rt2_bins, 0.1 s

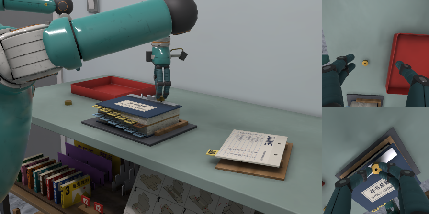R 549 -164 103, 0 0 -100, -58 -82 0, 14, tips 0 -16 145, 12 15 146, -12 15 146. L 528 299 123, -1 1 -100, 100 2 -1, 94, tips 0 56 146, 12 -55 147, -12 -55 147. Base. Camera -365 -964 406, 72 63 -28, 66 -75 1

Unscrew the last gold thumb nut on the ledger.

0 128 128 128 128 128 173 255 128 128 128 128 128 128 128 128 128 128 128 128 128 128 128 63 128 128 128 128 128 128 128 128 128 128 128 128
